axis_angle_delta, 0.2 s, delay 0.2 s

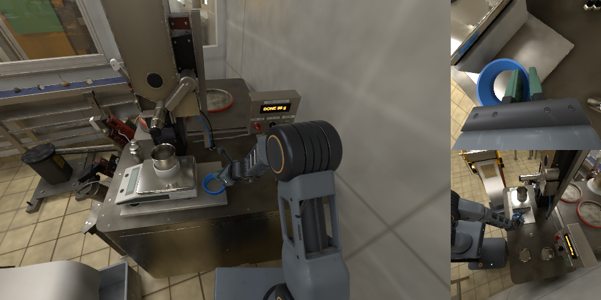R 519 193 75, 39 61 -69, 84 -54 0, 15. Base. Camera 22 167 701, 72 0 -69, 0 -100 0

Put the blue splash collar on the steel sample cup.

position: 0.1 2.6 8.9; rotation: 0.95 -0.22 -0.24 2.4; gripper: 0.0
base: 0.0 0.0 0.0
